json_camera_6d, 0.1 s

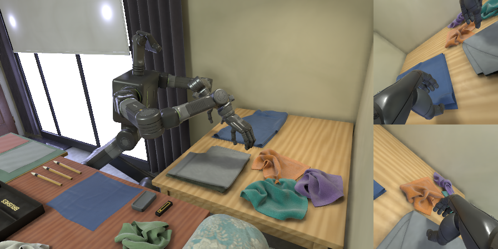R 238 83 1105, 7 92 40, 84 16 -52, 47, tips 15 16 124, 21 78 125, 4 78 125, -13 78 122, -28 81 109. L 161 -18 1372, 7 92 39, -96 -5 29, 40, tips 15 -19 125, 21 -74 125, 4 -74 125, -13 -75 122, -27 -77 109. Base. Camera 1413, -7 -92 -40
{"right": {"position": [0.238, 0.083, 1.105], "rotation": [0.535, -0.369, 0.760, 0.842, 0.159, -0.516], "gripper": 0.047, "thumb": [0.015, 0.016, 0.124], "index": [0.021, 0.078, 0.125], "middle": [0.004, 0.078, 0.125], "ring": [-0.013, 0.078, 0.122], "little": [-0.028, 0.081, 0.109]}, "left": {"position": [0.161, -0.018, 1.372], "rotation": [-0.283, 0.398, -0.873, -0.956, -0.051, 0.287], "gripper": 0.040, "thumb": [0.015, -0.019, 0.125], "index": [0.021, -0.074, 0.125], "middle": [0.004, -0.074, 0.125], "ring": [-0.013, -0.075, 0.122], "little": [-0.027, -0.077, 0.109]}, "base": [0.000, 0.000, 0.000]}

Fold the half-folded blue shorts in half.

{"right": {"position": [0.239, 0.082, 1.105], "rotation": [0.535, -0.369, 0.760, 0.842, 0.159, -0.516], "gripper": 0.047, "thumb": [0.015, 0.016, 0.124], "index": [0.021, 0.077, 0.125], "middle": [0.004, 0.078, 0.125], "ring": [-0.013, 0.078, 0.122], "little": [-0.028, 0.081, 0.109]}, "left": {"position": [0.154, -0.012, 1.360], "rotation": [-0.316, 0.396, -0.862, -0.946, -0.066, 0.317], "gripper": 0.040, "thumb": [0.015, -0.019, 0.125], "index": [0.021, -0.075, 0.125], "middle": [0.004, -0.075, 0.125], "ring": [-0.013, -0.076, 0.122], "little": [-0.027, -0.078, 0.109]}, "base": [0.001, -0.001, 0.025]}
